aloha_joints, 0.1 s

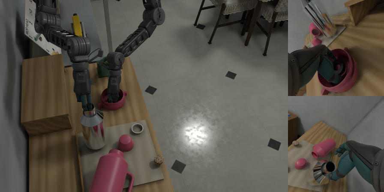R joints 58 8 -33 61 13 -79 33, 748 -152 326, 0 0 -100, 99 -16 0, 71, tips 15 4 125, 24 90 125, 6 89 125, -10 40 66. L joints 23 10 -58 79 0 -54 44, 500 -32 24, 0 -1 -100, -95 30 0, 40, tips 14 -9 124, 16 -83 125, 6 -45 63, -10 -43 56. Torso joints 485. Base. Camera 1571 -122 1263, -64 16 -75, 24 97 0
[0.400, 0.177, -1.011, 1.370, 0.000, -0.945, 0.770, 0.42, 0.014, -0.009, 0.124, 0.016, -0.083, 0.125, 0.006, -0.045, 0.063, -0.010, -0.043, 0.056, 1.012, 0.144, -0.572, 1.066, 0.235, -1.371, 0.577, 0.74, 0.015, 0.004, 0.125, 0.024, 0.090, 0.125, 0.006, 0.089, 0.125, -0.010, 0.040, 0.066, 0.485, 0.000, 0.000, 0.000]

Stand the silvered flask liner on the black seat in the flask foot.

[0.403, 0.192, -1.001, 1.436, 0.017, -0.999, 0.757, 0.41, 0.014, -0.009, 0.124, 0.016, -0.083, 0.125, 0.006, -0.045, 0.065, -0.010, -0.042, 0.058, 1.003, 0.145, -0.573, 1.064, 0.233, -1.360, 0.578, 0.74, 0.015, 0.005, 0.124, 0.024, 0.089, 0.126, 0.006, 0.089, 0.125, -0.010, 0.040, 0.066, 0.485, 0.000, 0.000, 0.000]
